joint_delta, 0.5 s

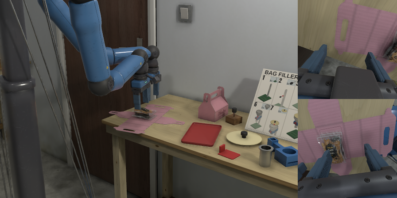R joints -31 7 96 0 -100 -91, 436 0 92, 6 4 -100, -84 -53 -7, 76. L joints -7 27 62 1 -91 -50, 588 150 63, -3 -1 -100, -84 -54 3, 94. Torso joints 749. Base. Camera -476 -1521 702, 50 80 -32, 85 -53 -1

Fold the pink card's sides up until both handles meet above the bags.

R537311638509609464518 L485538365505595513500 B500500500
